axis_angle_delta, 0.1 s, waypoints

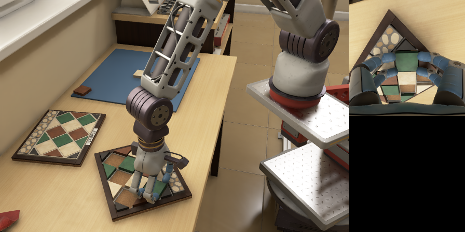R 863 102 18, 0 0 -100, 79 61 -1, 40, tips 18 -28 131, 18 28 130, -18 28 130, -18 -28 130. Base. Camera 1085 645 670, -37 -72 -59, -89 46 0

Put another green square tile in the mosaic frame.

position: 0.0 0.0 0.1; rotation: 0.33 0.61 0.72 0.7; gripper: 3.6; thumb: 0.0 0.1 0.0; index: 0.0 -0.1 0.0; middle: 0.0 -0.2 0.0; ring: 0.0 0.1 0.0
base: 0.0 0.0 0.0
